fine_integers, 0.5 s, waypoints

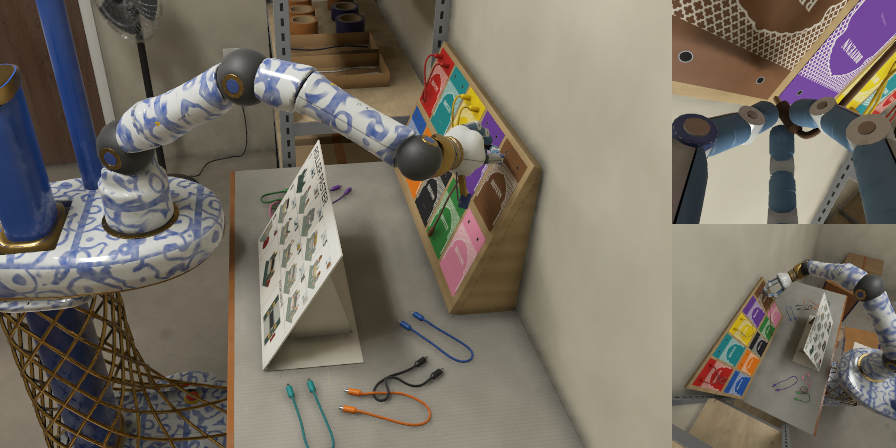R 753 -127 343, 69 65 -32, -66 74 9, 9, tips 0 -13 147, 12 6 147, -10 4 147. Base. Camera 334 -1228 963, 10 81 -57, 99 -12 -1
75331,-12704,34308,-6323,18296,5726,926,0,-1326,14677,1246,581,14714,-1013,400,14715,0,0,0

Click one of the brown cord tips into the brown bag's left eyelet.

75875,-13085,34028,-6408,18273,5776,0,0,-1350,14598,449,482,14424,-225,294,14395,0,-6,0
